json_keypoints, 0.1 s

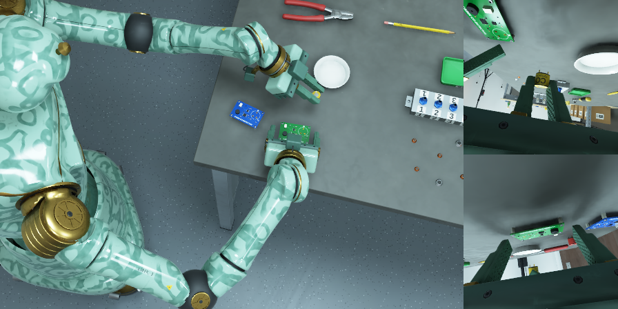R 642 -150 25, 37 66 -65, -87 49 0, 90. L 713 -92 76, 57 -50 -65, 66 75 1, 19. Camera 351 -617 1485, 9 30 -95, 94 -33 -2
{"right": {"points": [596.8, -229.5, 102.7, 689.6, -176.7, 25.1, 593.8, -122.9, 25.0]}, "left": {"points": [643.8, -32.8, 153.9, 725.4, -77.7, 75.8, 699.9, -106.9, 75.6]}}

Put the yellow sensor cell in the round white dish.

{"right": {"points": [589.9, -244.2, 134.7, 682.4, -191.2, 57.0, 586.6, -137.5, 57.0]}, "left": {"points": [668.4, -11.0, 149.6, 748.4, -56.3, 71.8, 736.6, -72.4, 71.6]}}
